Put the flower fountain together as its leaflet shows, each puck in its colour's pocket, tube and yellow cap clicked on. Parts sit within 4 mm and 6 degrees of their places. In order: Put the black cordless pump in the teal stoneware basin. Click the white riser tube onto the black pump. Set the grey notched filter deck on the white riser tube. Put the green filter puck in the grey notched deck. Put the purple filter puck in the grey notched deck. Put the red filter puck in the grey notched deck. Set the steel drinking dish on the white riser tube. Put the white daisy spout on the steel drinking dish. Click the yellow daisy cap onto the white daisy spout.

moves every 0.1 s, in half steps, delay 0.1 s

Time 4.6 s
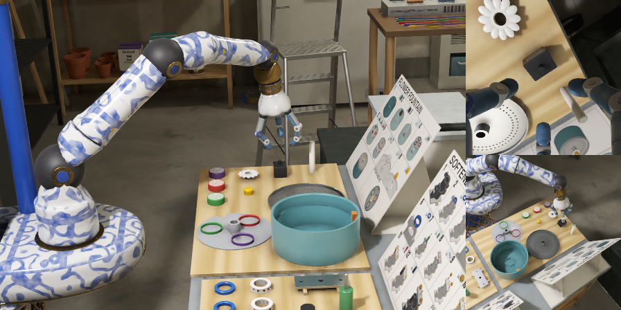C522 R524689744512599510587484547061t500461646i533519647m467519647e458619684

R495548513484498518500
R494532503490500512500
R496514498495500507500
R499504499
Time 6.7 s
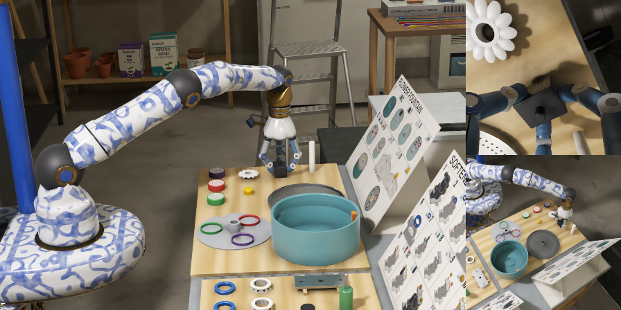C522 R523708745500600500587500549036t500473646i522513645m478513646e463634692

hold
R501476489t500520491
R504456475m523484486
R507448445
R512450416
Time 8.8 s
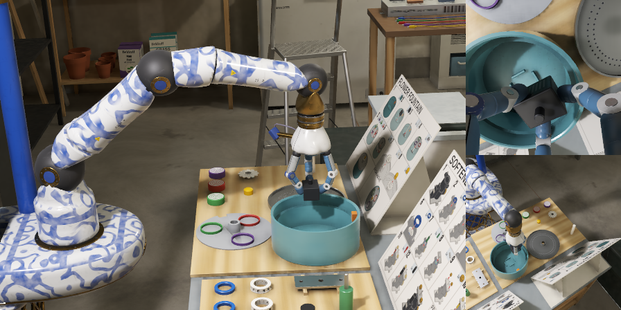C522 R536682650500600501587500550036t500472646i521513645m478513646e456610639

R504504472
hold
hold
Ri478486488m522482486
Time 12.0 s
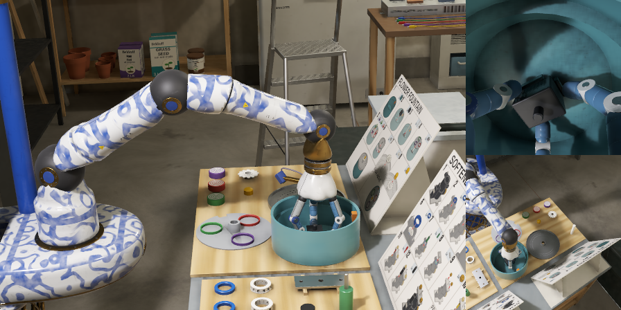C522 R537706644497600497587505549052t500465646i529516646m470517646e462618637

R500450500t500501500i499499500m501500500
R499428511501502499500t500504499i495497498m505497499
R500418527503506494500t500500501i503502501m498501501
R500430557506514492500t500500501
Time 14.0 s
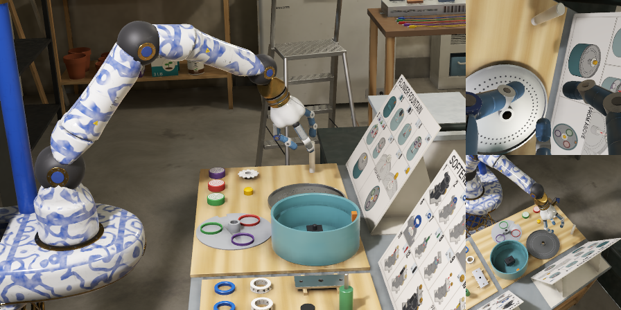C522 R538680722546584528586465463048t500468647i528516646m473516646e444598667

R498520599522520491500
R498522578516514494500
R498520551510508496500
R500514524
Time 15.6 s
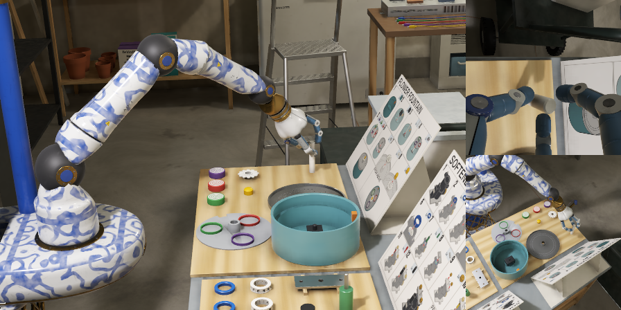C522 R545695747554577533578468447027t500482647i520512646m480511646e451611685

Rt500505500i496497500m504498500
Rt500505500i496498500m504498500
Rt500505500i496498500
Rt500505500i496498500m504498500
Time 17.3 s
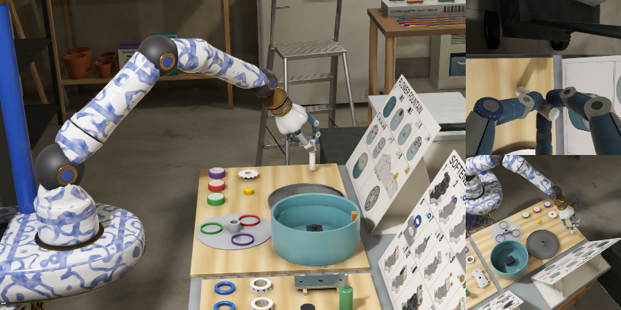C522 R545692747549583525580469449010t500491645i511505644m485509645e452613687

R498460472484508515500i471487477
R494450440491510508500
R494450413496512504500
R493462403497514503500
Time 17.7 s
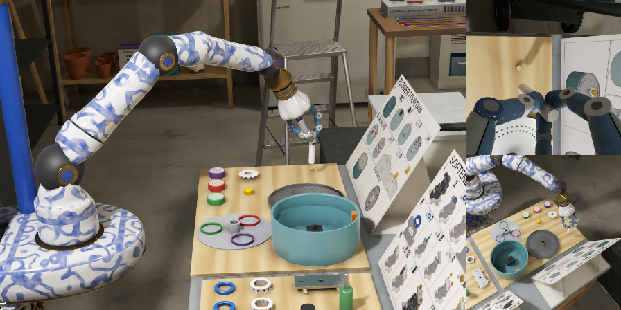C522 R544683736544589515579470446009t500491645i510506644m485509645e450609684

R492470396499516501500
R491474395500518503500e475460449
R492478396500520503500e477466454
R492480396499522501500t499524484i472487478m532478472e475470461
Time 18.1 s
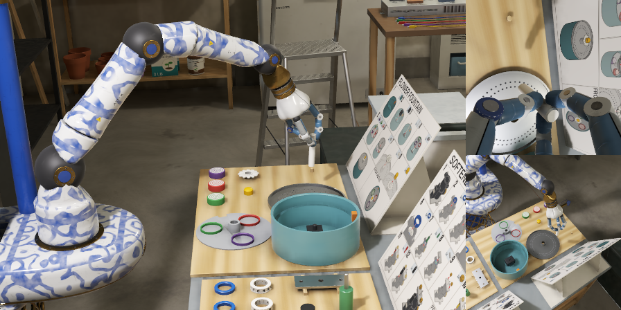C522 R542677714545589510571471436009t500491645i510506644m485509645e444600674

R492480396499522501500e473472465
R492482393499522501500
R492484393499522501500
R490484398499520501500
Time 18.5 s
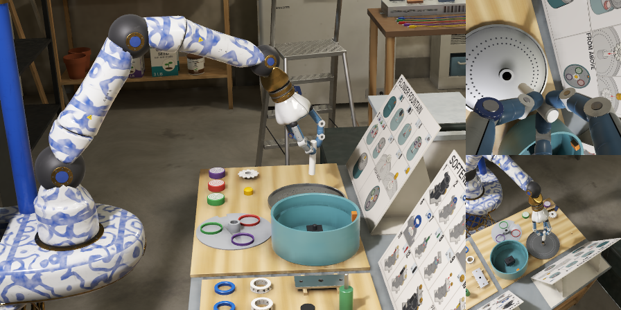C522 R540673691545589502560471426009t500491645i510506644m485509645e438594666

R491484395499520501500t499524484i472488479
R492486393500520500500
R493490395499520499500
R492490396499518499500t499523484
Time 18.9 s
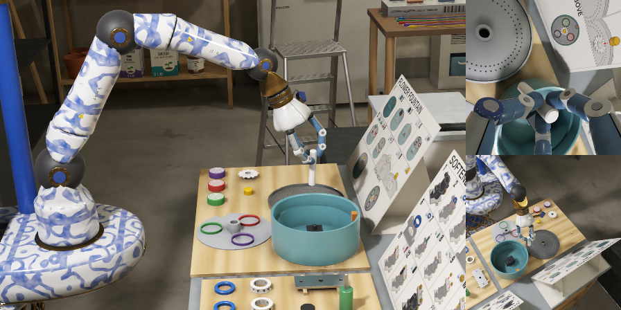C522 R538671668546589495549471418010t500491645i509507644m484508646e433591660

R492492393499516499500t499523485
R490496398499514499500t499523485i474487480
R494502422500510500500t498523485
R497506446500506500500t498523484m535480471
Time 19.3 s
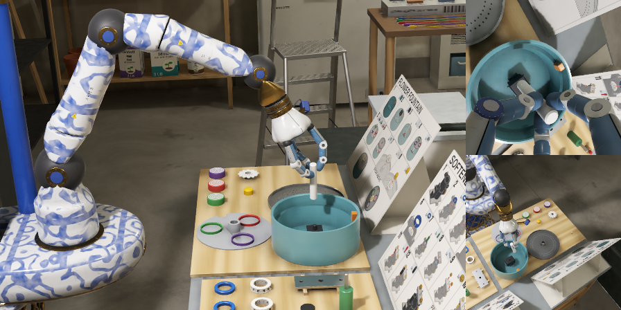C522 R536670647546588491540470413010t500491645i508507644m483507646e430589655

R498506472t498523484
Rt498523485i475486481
Rt498523485
Rt498523485
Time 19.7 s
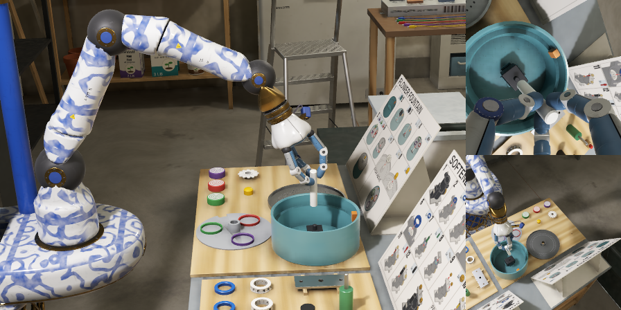C522 R536671643546588490539470413010t500491644i508507644m483507646e431589654

Rt498523485i476486481m535481471
Rt498523485
R501506501494500503500t498523485
R504520504486500502500t498523485
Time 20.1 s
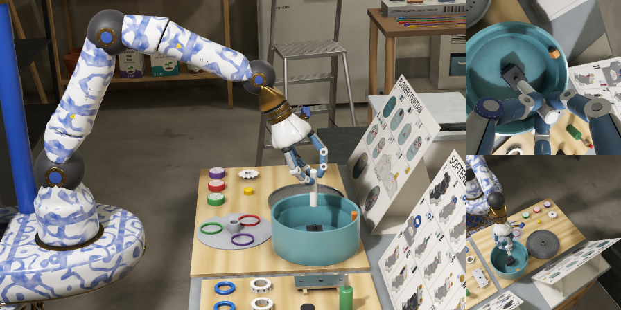C522 R536671643545589489539469413009t500491644i509507644m484508646e431590655

R505532509481500503500t498523485i476486482m535481470
R504538507484500504500t497523485
R504536504489500502500t497523485
R501532501t497523485
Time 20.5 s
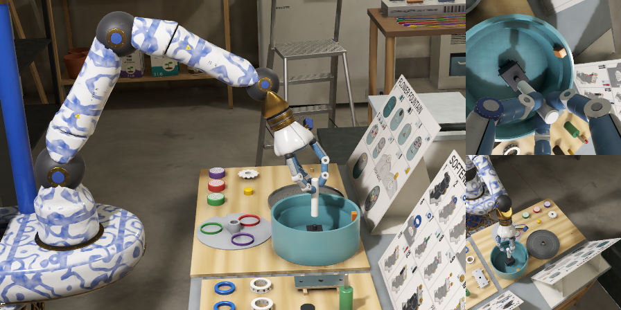C522 R537679645543588479540461417009t500491644i509507644m484508646e435592659

R499524501t497523485i477486482m536481470
R499516499t497523485
R500512500t497523485i477486483
R500510500t497523485
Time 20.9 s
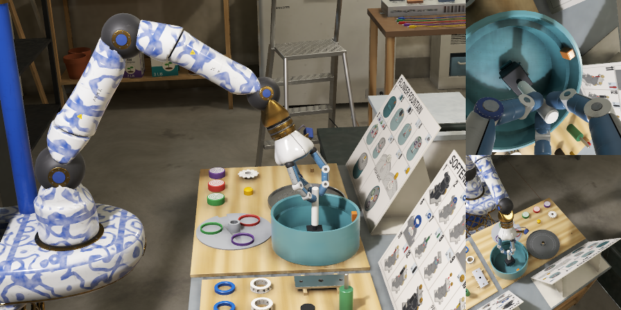C522 R537683645543588478540460417009t500491644i509507644m484508646e437593660

R500510500t497522485
R500512500t497522485m536481469
R500512500t497522485
R500510500t497522485i478487483
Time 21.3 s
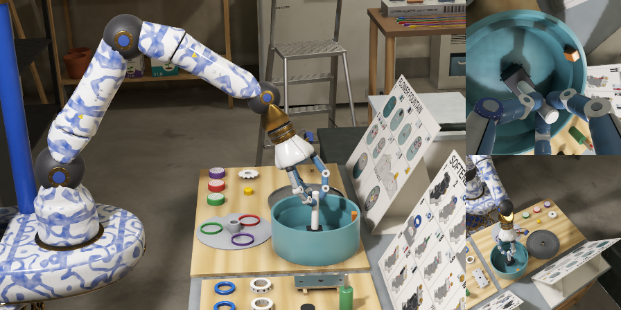C522 R537685645543588478540460418009t500491644i509507644m484508646e438594660

R500510500t497522486
R500514500t497522486i478486484
R499516499t497521486
R499514499t497521487i477487484m535478469
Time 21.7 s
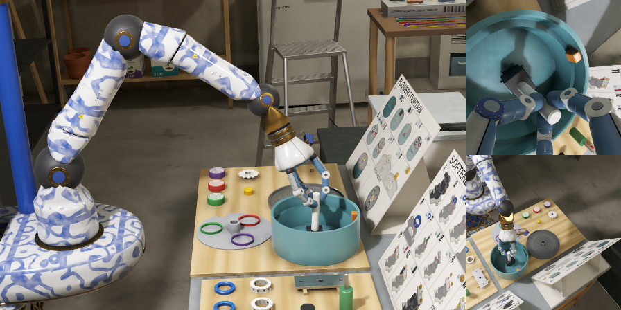C522 R537686645544587478540460418008t500494643i511505644m487512645e438594660

Rt497519488i476489484
Rt497518489i475491484m532474469
Rt497517489m532473468
R500510497t497517489i475492484
R500514497t497517489m531472468
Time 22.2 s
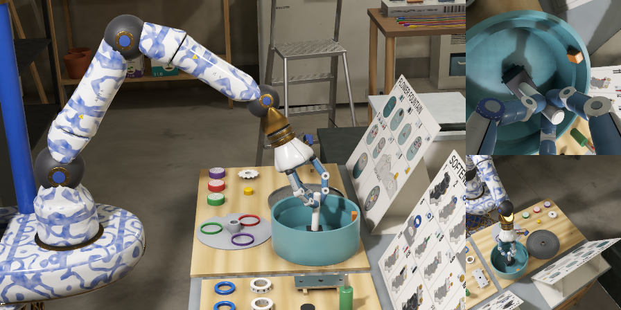C522 R537686645544587479540460418008t500495642i511505644m488514645e438594660

Rt497517489i475493484
Rt497517490m531471468
Rt497517490i475494485
Rt497517490
Rt497517490m531471467
R503510497t499509496i487496494m519485487
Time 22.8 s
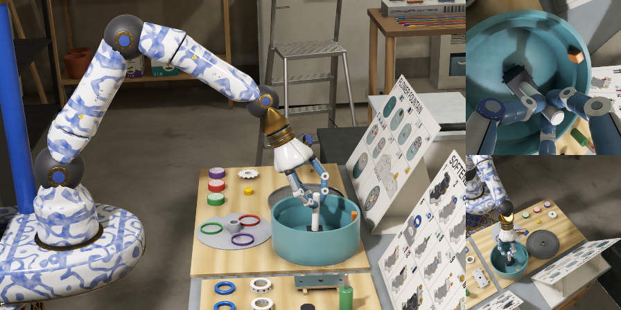C522 R537687645544587479540460418008t500495643i511505644m487514645e438594660

R503502497t500500499i500499500m501500500
R502500496t500499500i501500500m499500500
Rt500498500i501501500m499500500
Rt500498500i501501499m499500499
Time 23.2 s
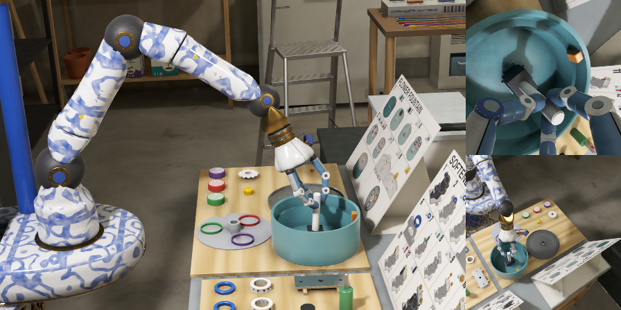C522 R537686645543588478540460418012t500493643i512506645m485516646e438594660

R500500500t500497500i502502499m499500499
Rt500486502i508506501m492501500
R500500500t500482503i508506502m490500501
Rt500483503m493499501
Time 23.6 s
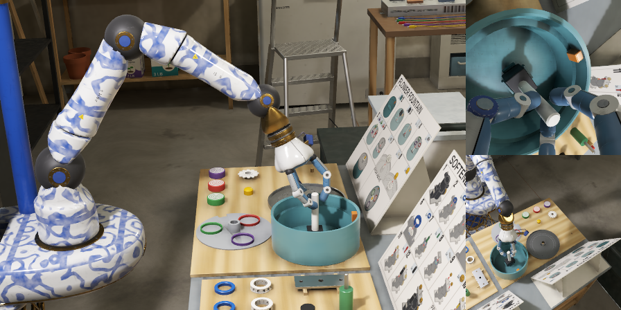C522 R537686645543588478540460418029t500481645i518510645m479516646e438594660

Rt500494502m498498501
R500488500t500494501i506504501m496501501
R500464500t500493500i509505500m494502500
R488450505500498503500m495502500
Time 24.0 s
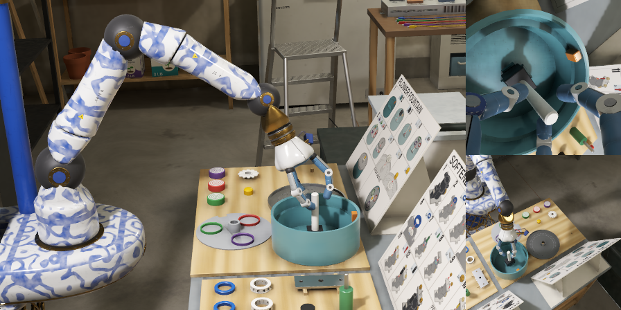C522 R537683645543588478540460417044t500470647i525514647m474516647e437593660

R468452513498494507500t500496500i505503500
R447474522499488514500
R429504529500482521500
R425526531502478526500
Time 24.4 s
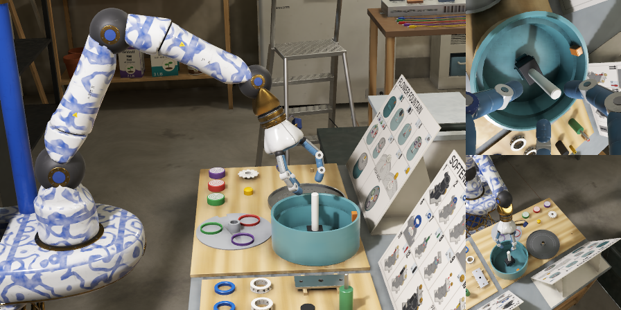C522 R526678649537591482550464422052t500466646i529517646m471517647e429589659

R429532529503476527500
R435534527505476526500
R437536526505474526500
R438536524506474527500
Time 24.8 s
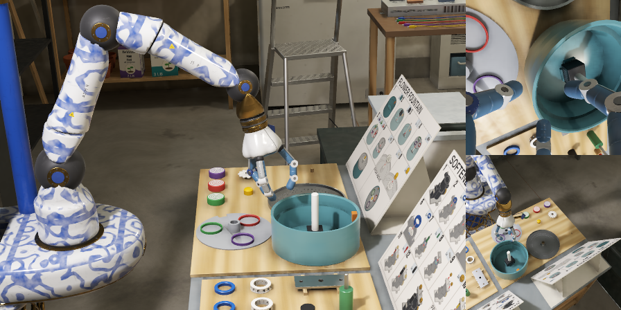C522 R511685655522597489569476432052t500466646i529517646m471517647e426587658

R437538526507474526500
R434546525509474524500
R432552527507476523500
R438552524508480520500
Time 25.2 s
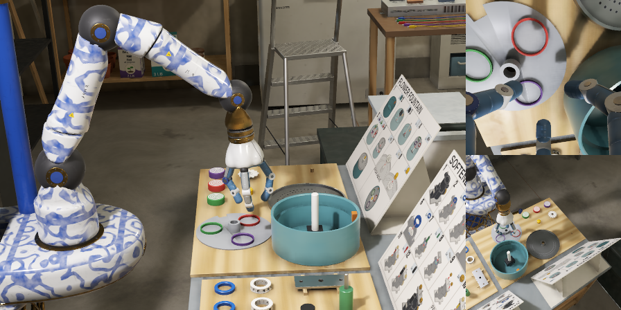C522 R497695661507600497584493446052t500466646i529517646m471517647e426587657

R454542518507486513500
R474528510504492507500
R490512504
hold
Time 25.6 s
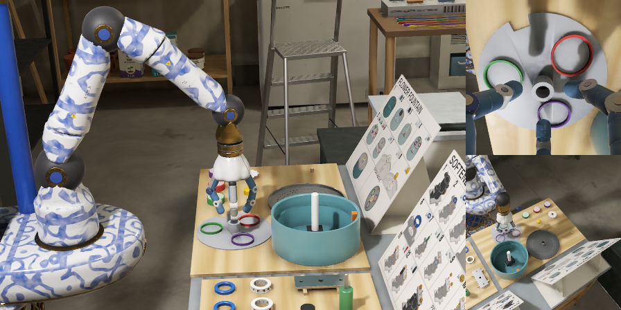C522 R490702664500600499588499452052t500466646i529517646m471517647e428588656

R500500500501500501500
hold
hold
R500510500t500505500i496498500m505497500
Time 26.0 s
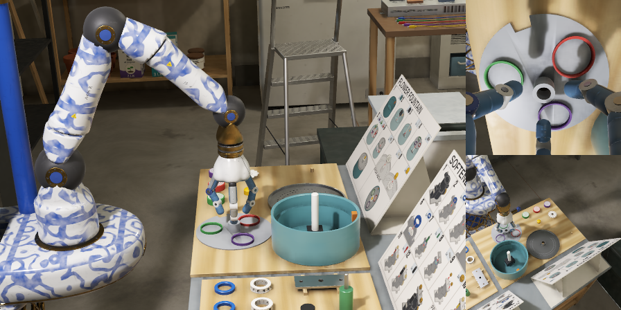C522 R490702664500600500588500452052t500466646i529517646m471517647e428588656

R501522499
R501526499t500505500i496498500
R501524499t500505500i496497500m505497500
R500518500t500505500i496497500m505497500
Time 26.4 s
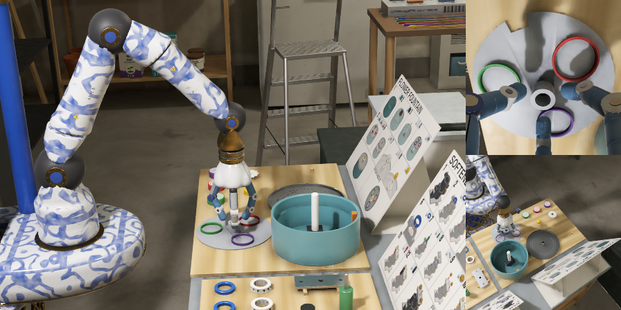C522 R491707664500600500588500452040t500472646i525515646m476514647e431590656

R500510500t500505500i496497500
R500504500t500505500i496498500m505497500
Rt500505500i496498500m505497500
R500500500t500505500i496498500m505497500
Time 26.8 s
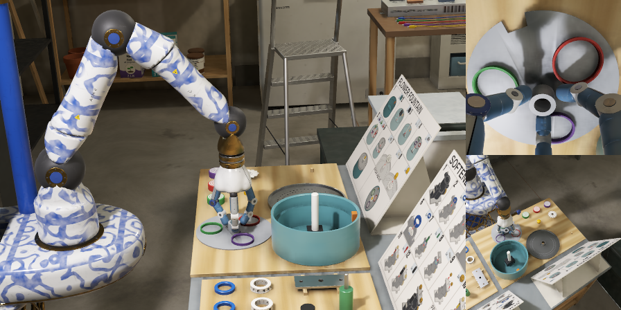C522 R491708664500600500588500452029t500478647i520512647m481511647e432590657

Rt500499500i496498500m500499499
Ri496498500
Rt500504499i497498499m505496498
Rt500510497i492495496m512493496
Rt500512496i489494494m515492494
